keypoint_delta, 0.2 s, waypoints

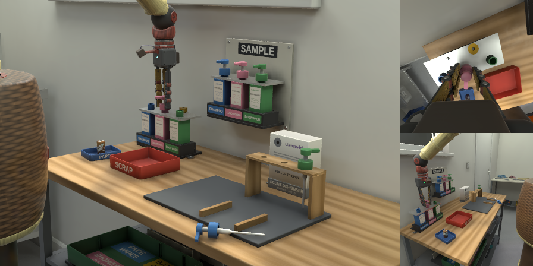R -112 351 1892, 1 100 0, 40 -1 -92, 33. Base. Camera 517, 0 23 97, 100 -1 0

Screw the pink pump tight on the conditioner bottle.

R501501499539500494455501508 B500500500
